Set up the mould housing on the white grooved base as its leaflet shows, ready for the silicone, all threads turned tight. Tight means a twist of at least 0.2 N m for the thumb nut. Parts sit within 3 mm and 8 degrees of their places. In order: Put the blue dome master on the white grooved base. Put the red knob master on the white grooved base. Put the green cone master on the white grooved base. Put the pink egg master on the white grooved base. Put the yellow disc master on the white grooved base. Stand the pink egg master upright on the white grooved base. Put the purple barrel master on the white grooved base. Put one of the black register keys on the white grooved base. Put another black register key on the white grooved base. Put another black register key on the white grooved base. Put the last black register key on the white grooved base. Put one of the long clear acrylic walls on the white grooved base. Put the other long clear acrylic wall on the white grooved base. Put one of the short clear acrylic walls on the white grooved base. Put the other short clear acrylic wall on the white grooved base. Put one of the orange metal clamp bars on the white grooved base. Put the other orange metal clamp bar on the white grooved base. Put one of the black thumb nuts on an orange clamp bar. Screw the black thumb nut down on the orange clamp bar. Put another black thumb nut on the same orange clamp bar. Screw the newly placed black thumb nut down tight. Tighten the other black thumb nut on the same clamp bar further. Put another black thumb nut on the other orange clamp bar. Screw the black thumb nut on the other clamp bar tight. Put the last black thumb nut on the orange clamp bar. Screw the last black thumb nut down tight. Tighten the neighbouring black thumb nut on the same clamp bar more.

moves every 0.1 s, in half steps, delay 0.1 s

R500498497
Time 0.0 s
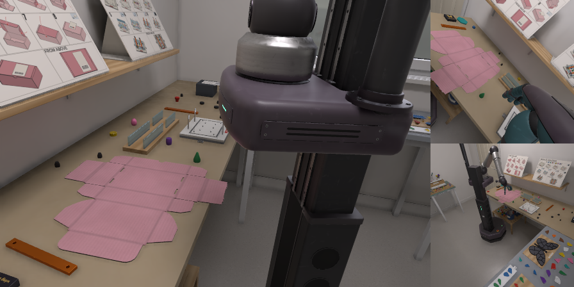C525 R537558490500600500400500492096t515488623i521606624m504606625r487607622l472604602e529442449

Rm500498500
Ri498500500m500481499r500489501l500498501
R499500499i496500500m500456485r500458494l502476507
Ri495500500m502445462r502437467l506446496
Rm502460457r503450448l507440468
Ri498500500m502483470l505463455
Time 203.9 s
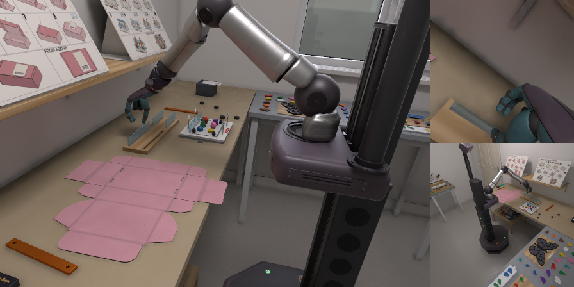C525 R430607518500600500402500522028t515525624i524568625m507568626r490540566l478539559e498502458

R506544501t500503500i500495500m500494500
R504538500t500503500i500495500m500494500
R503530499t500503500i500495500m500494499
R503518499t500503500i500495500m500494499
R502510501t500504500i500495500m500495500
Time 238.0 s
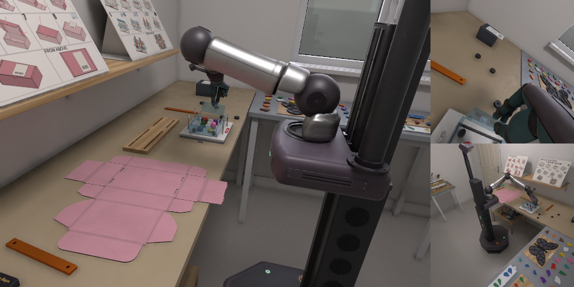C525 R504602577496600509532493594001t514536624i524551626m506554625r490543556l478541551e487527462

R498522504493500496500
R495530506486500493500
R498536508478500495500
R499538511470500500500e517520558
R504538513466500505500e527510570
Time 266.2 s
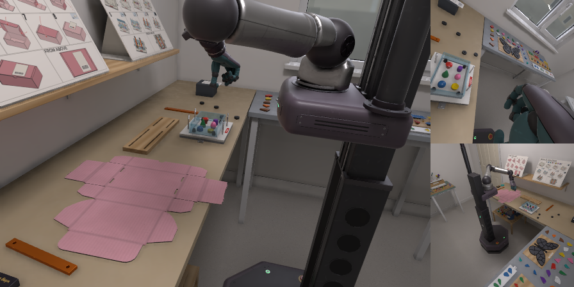C525 R507564499503600497564501577024t516519606i516574608m506544574r490540566l479539559e496504389

R501450503e499448497
R502450501e500448500
R504460502e499454497
R504474502e498470499
Re498486499
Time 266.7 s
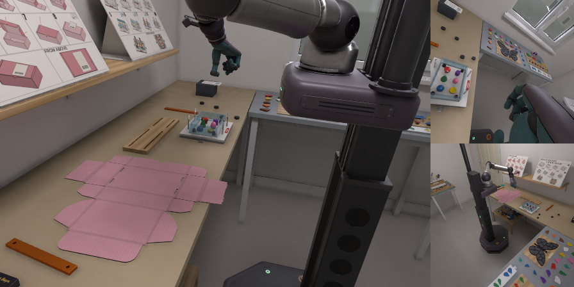C525 R507554499503600497564501577024t516519606i516574608m506544574r490540566l479539559e495492389

hold
hold
hold
B500503500
B500513500
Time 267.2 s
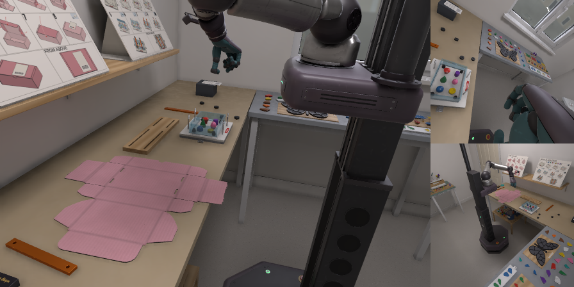C525 R507553499503600497564500577024t516519606i516574608m506544574r490540566l479539559e495492389

B500526500
B500532500
B500525500
B502513502
R504500509500500500500 B508508508
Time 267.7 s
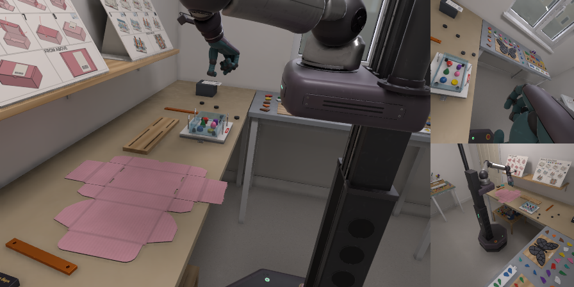C525 R504553486503600498564500577025t516519606i516574608m506544574r490540566l479539559e493492379

B517515519
B527527530
B535538540
B540545546
B542549549
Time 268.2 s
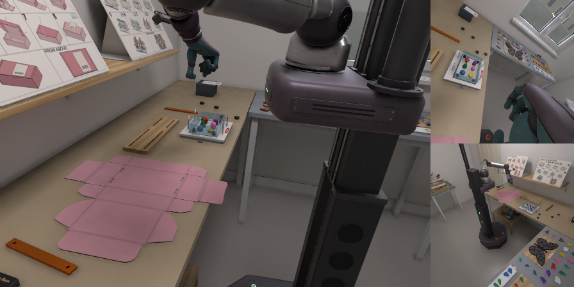C525 R481553467503600498555500583025t516519606i516574608m506544574r490540566l479539559e482492357

B542548549
B539544546
B534538540
B527530531
B518520521
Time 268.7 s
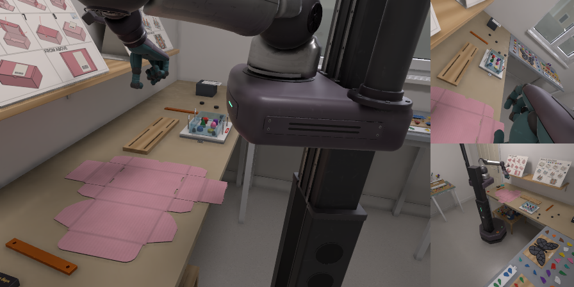C525 R453553433504600499542500591025t516519606i516574608m506544574r490540566l479539559e470492325

B508509510
hold
hold
hold
hold
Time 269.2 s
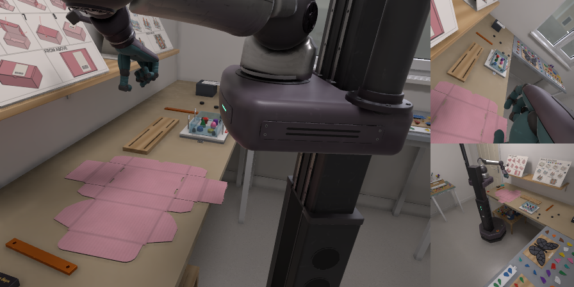C525 R451553430503600498540500591025t516519606i516574608m506544574r490540566l479539559e469492321

hold
hold
hold
hold
R500512489
R496524472
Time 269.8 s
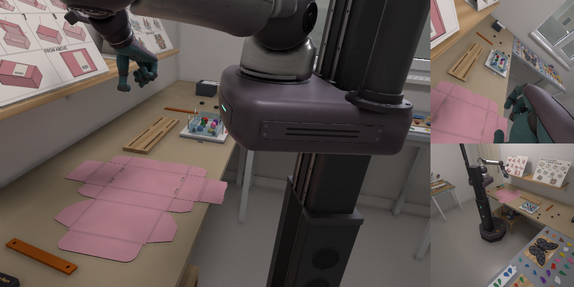C525 R451553429504600498540500592025t516519606i516574608m506544574r490540566l479539559e470492321

R493544449
R491558431
R488574414501498501500e567548450
R488582403e574552449
R485588397500498503500
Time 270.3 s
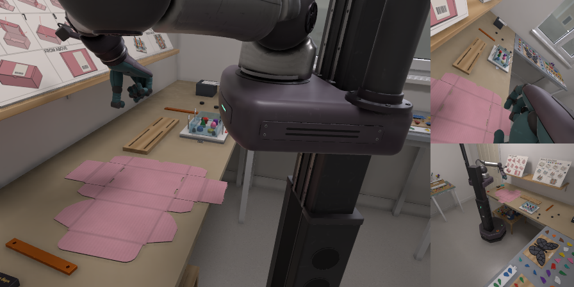C525 R448564416503600499540500592025t516519606i516574608m506544574r490540566l479539559e481500312

R486590396e571544463
R486590396e569546469
R485590394499498501500e567546473
R479588397e558546480
R475592399
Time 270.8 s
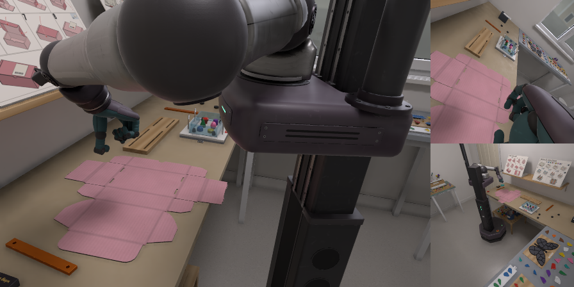C525 R445581396502600500539500592025t516519606i516574608m506544574r490540566l479539559e493508306

R464594405
R453592411499498501500
R439592419e490554513
R426588430500498503500
R417584443e447540530
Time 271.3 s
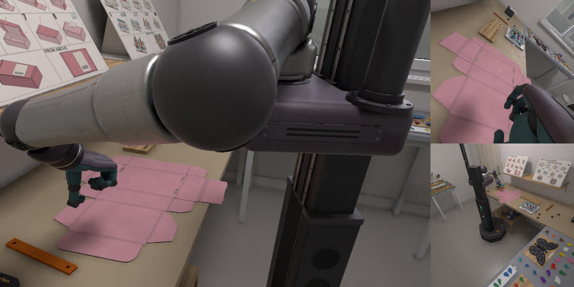C525 R435602375501600500538500592025t516519606i516574608m506544574r490540566l479539559e497520306

R411576454e429526537
R417566465e423514540
R429554473e430504538
R446540479e448504531
R461528485499498504500e465506522
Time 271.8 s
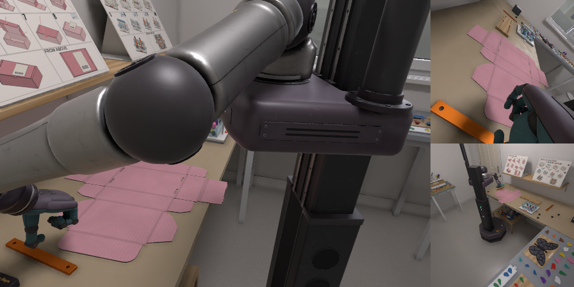C525 R418617366501600500538499593025t516519606i516574608m506544574r490540566l479539559e482524314

R477516492e482510513
hold
hold
R501500501500500500500
hold
hold
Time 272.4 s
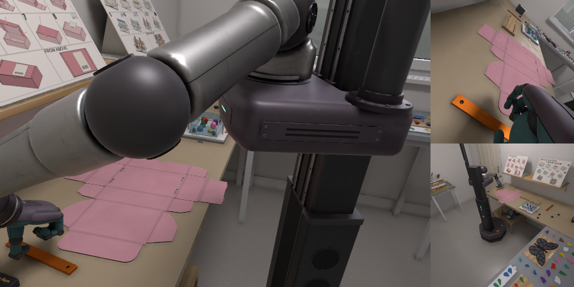C525 R414620364500600500537500593025t516519606i516574608m506544574r490540566l479539559e480525316

hold
R500512503t501504500i501495500
R500526503500502500500e486504512
R499540504i501495500e476506519
R500542503i500495500
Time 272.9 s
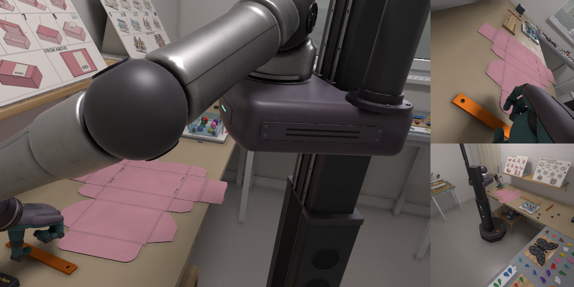C525 R414623364500600500538500593019t517523606i517570608m506544574r490540566l479539559e480526316

R499538501t500503500i500495500
R501530501i500495500
R500518500t500504500i500495500
R501510501t501504500i501495500e492500506
R501504501i500500499
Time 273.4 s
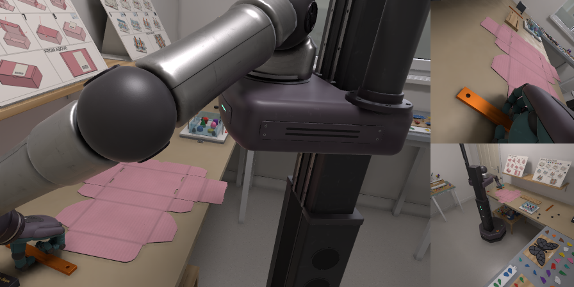C525 R413630364500600500538500593011t517527606i518562608m506544574r490540566l479539559e476528320

Rt500499500i500499499
Rt500502499i501496498m500500498r500501498l500500499
Rt500505498i501492498m500500497r500500497l500500497
Rt500507497i501493497m500500497r500500497l501500497
Rt500507497i501492497m500500497r500500497
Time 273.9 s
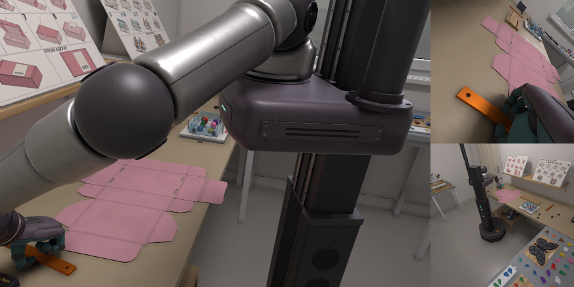C525 R413630364500600500538500593009t518529606i518562608m506544571r490540563l479539557e476528320

R501496501m500500497r500500497l501501497
R503488503m500500497r500500497
R503478503m500500497r500500497l500500498
R504468501499496501500i502491496m500500497r500500497l500500498
R507462498499492501500
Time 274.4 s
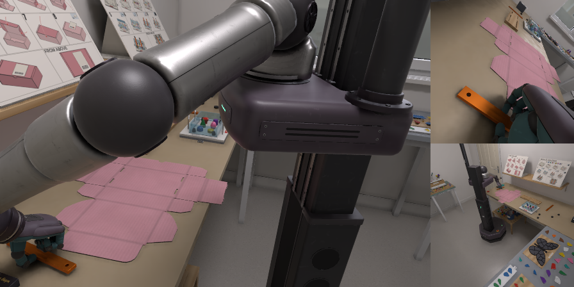C525 R413628364500600500538500593008t518530607i518562608m506544567r491540559l479540553e476526319

R514456497500486500500m500500497r499501498l500501498
R521452492500482500500
R527450489500480500500
R535448486500476500500m500501499r500501499l500501499
R542446482500474500500
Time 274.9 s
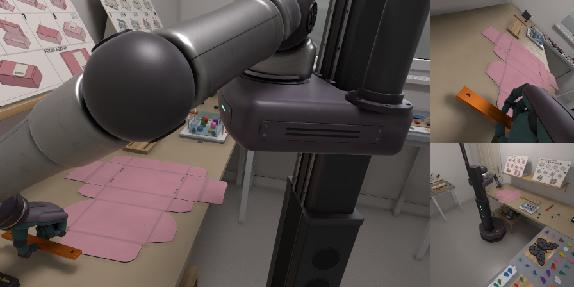C525 R418618362500600500526501597008t518530607i518562609m506544564r490541557l479541551e483518312

R550442479500472500500e575454456
R556440476500470500500r500502499
R559440476500468500500
R559442476501468499500
R553450479501472499500
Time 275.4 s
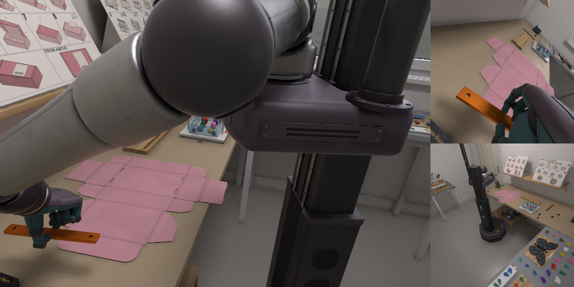C525 R427608358500600499506501600009t518530607i518562609m506545563r490543556l478541551e496509305

R543458483500478500500
R531472488500486500500
R517484494
hold
hold
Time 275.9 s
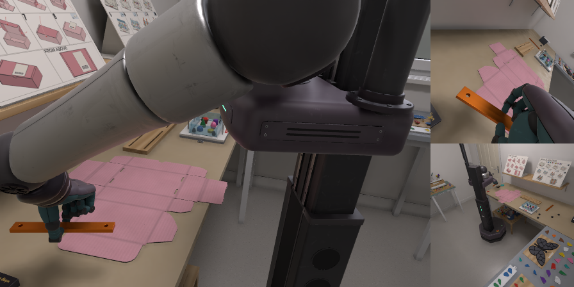C525 R434601354500600500494500600009t518530607i518562609m506545563r490543556l478541551e508501301

hold
B498497497
B491490490
B480480479
B470471468
B462463459
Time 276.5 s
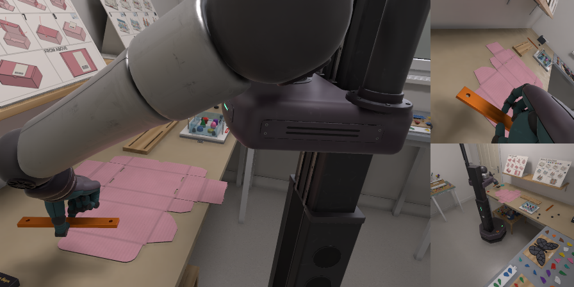C525 R437601364500600500498500600009t518530607i518562609m506545563r490543556l478541551e510500310

B457458453
B454456450
B455456450
B458459454
B464465461
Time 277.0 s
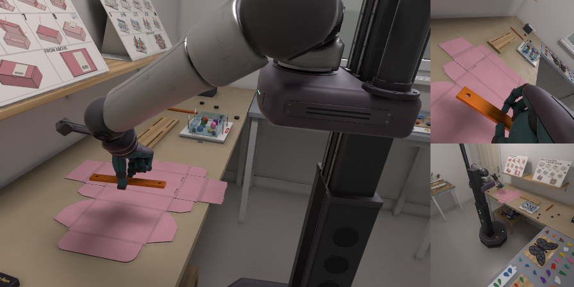C525 R457601405500600500515500599009t518530607i518562609m506545563r490543556l478541551e519501340

B472473469
B482483480
B493492491
B499495499
B501489501
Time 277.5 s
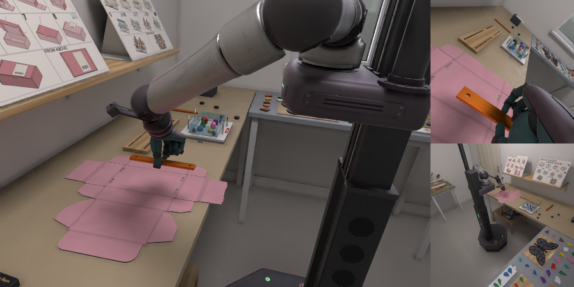C525 R469601422500600500522500597009t518530607i518562609m506545563r490543556l478541551e524501350

B501480501
B500470500
B500461500
B499453501
B500447501
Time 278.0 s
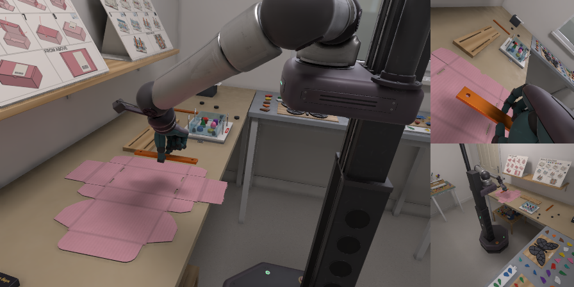C525 R471601435500600500522500597009t518530607i518562609m506545563r490543556l478541551e527501366

B500441501
B500437501
B500432502
B500429502
B500427501
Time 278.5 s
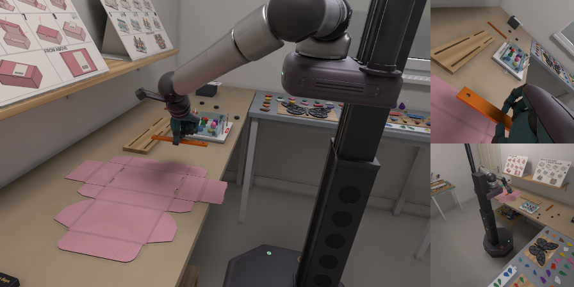C525 R477601462500600500522500598009t518530607i518562609m506545563r490543556l478541551e533501390

B500426501
B500426501
B500427502
B500429501
B500432501
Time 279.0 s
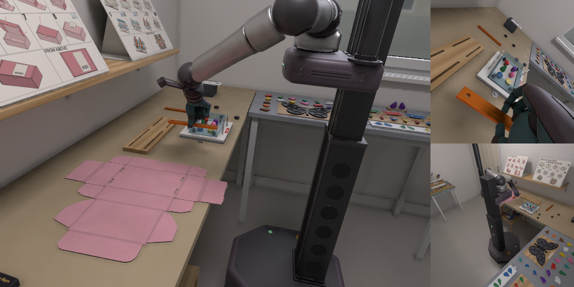C525 R486601503500600500521500598009t518530607i518562609m506545563r490543556l478541551e544501434

B500436501
B500442502
B500448501
B500455501
B500462501
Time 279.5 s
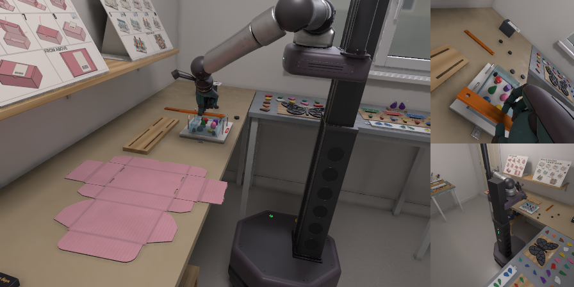C525 R493601532500600500521500598009t518530607i518562609m506545563r490543556l478541551e550501463

B500471501
B500479500
B500488500
hold
hold
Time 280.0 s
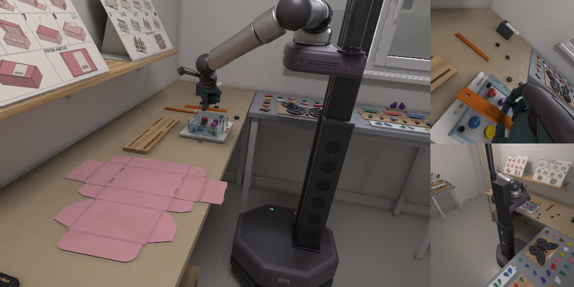C525 R495601544500600500521500598009t518530607i518562609m506545563r490543556l478541551e552501472

hold
hold
hold
hold
hold
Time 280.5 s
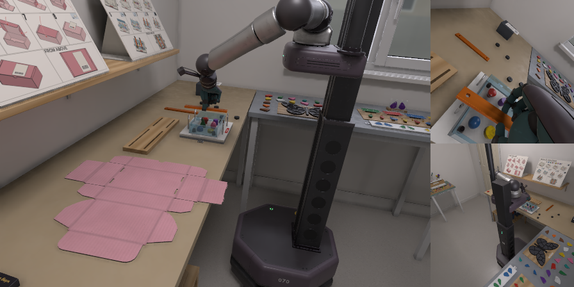C525 R495601543500600500521500598009t518530607i518562609m506545563r490543556l478541551e552501472

hold
R505512498500502500500
R508526498
R510538498
R506538501499502502500
R504526502
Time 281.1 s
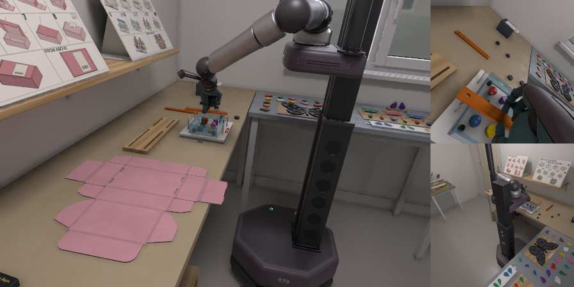C525 R496605543500600500522500598009t518530607i518562609m506545563r490543556l478541551e551504472

hold
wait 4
R503498499
hold
R503496499
hold
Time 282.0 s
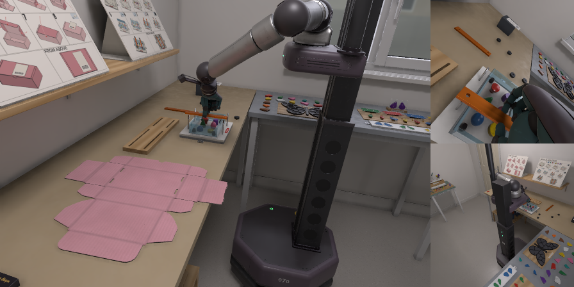C525 R496608543500600499522501598009t518530607i518562609m506545563r490543556l478541551e551505473

hold
hold
R502502501504504497500
R499504502506508494500
R499506502506508494500
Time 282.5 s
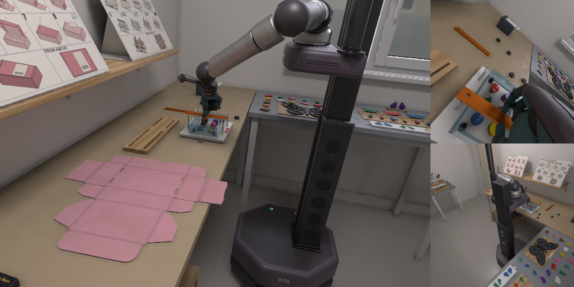C525 R496608543501600501524499597009t518530607i518562609m506545563r490543556l478541551e551506473

R499504502501504494500
R504504502500498496500
R502502501499492497500
R502502501501490498500
R502502501500488500500
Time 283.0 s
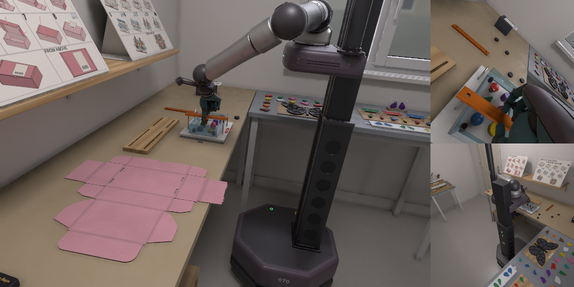C525 R496609543504600502522497597009t518530607i518562609m506545563r490543556l478541551e550507473

R502504501501496503500
R503506499500502504500
R503506499502506505500
R503506499502504505500
R503504504500500504500
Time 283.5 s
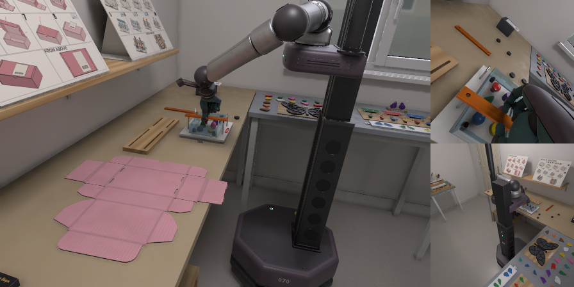C525 R496610542502600503522497597009t518530607i518562609m506545563r490543556l478541551e551508473

R503504504500496504500
R504502505500498504500
R504502502501500507500
hold
hold
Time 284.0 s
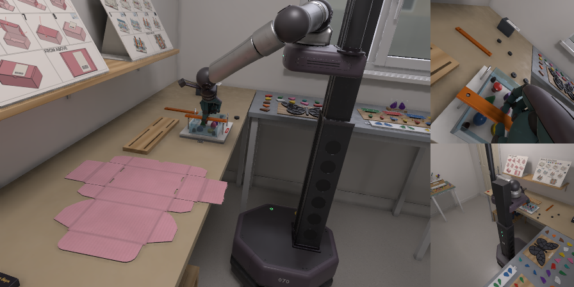C525 R496611543498600503522497598009t518530607i518562609m506545563r490543556l478541551e553509472

hold
R502506501
R503512504
R503516504
R503514504
R503510504
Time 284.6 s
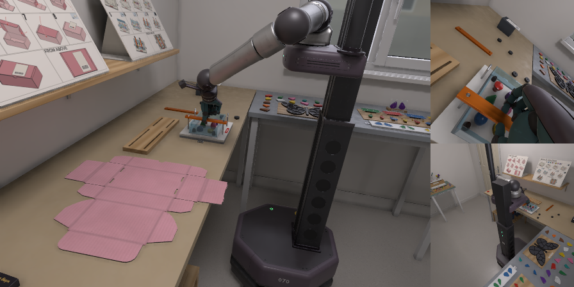C525 R496613543498600503522497598009t518530607i518562608m506545563r490543556l478541551e552510472

R502508501
R501506498
R502506496
hold
R502502501
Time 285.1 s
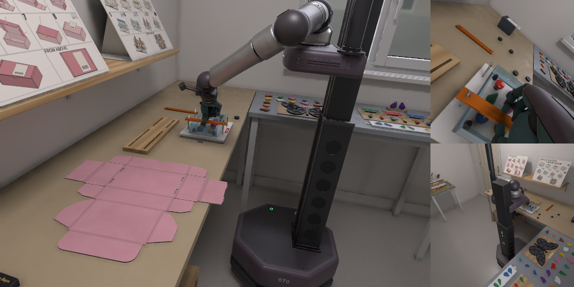C525 R496615542498600503522497598009t518530607i518562609m506545563r490543556l478541551e552512473

hold
R503502504
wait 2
Rt500503498i500495498
Rt500500501i500499500
Rt500498500i500502500
Rt500495500i500504500
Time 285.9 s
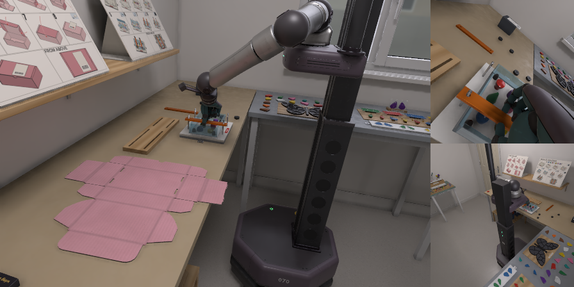C525 R496615543498600503522497598010t518529607i518563609m506545563r490543556l478541551e552512473

Rt499492499i499509499m500499503r500499502l500499501
Rt499494500m500500506r500497503l501497503
Rt499498500i499504499m500499507r500499505l500498505
Rm500500506r500499504
Rt500501500i500499500m500500505l500500502
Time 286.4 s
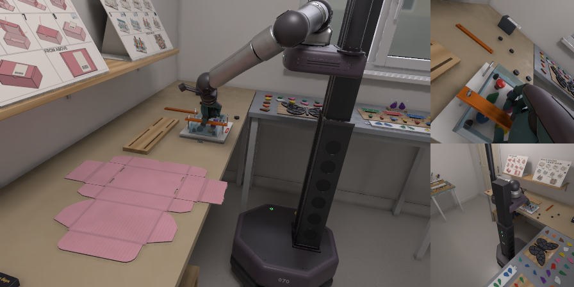C525 R496616543498600503522497598020t517522607i517572608m506544570r490541560l478539555e552512473

Rm500500503r500500502l501500502
R502498501498500499500m500500502r500500502e503504499
R502498501495500497500r500500502
R502496501493500496500r500500502l500500502
Rr500500502
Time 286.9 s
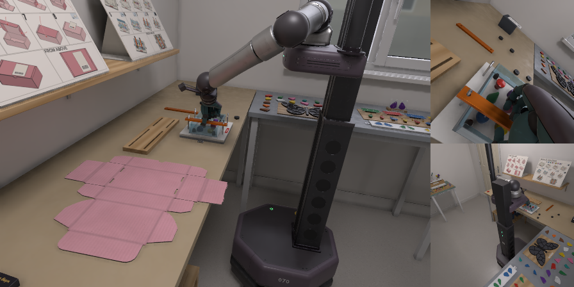C525 R496615542499600501522499598019t517523606i517571608m506544574r490541564l479539558e551512473

R502498501496500498500r500500502l500500502
hold
hold
Rt499497500i499503500
hold
R504498502
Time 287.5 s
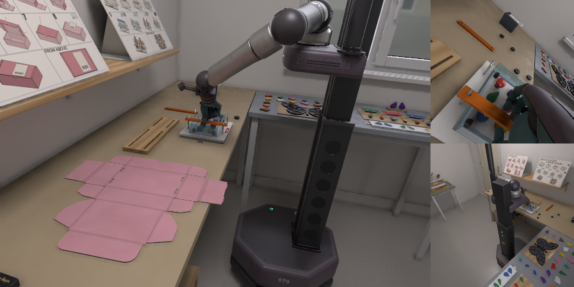C525 R496615542500600500522500598020t517522606i517571608m506544574r490541566l479539560e550511473

Rt500499500
hold
R502498501
R502494501
R501482503
R501466507
